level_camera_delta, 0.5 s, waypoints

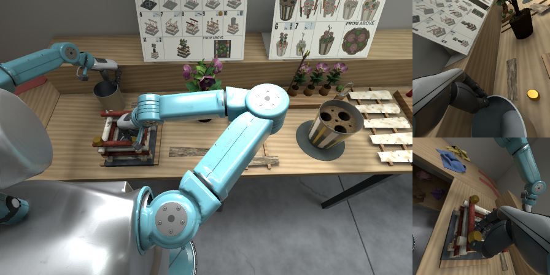R -242 623 371, 0 100 0, -89 0 46, 19, tips 18 27 124, 26 62 126, 8 60 125. L -390 665 672, 0 100 0, -75 0 -66, 0, tips 15 -40 124, 21 -50 125, 2 -50 124. Base. Camera 787, 0 86 51, 100 1 0

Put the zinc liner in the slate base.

R499500497500500500485t505536485i494474488m497484492 L500500499500500500500t508461478i497527486m503510494 B500500500
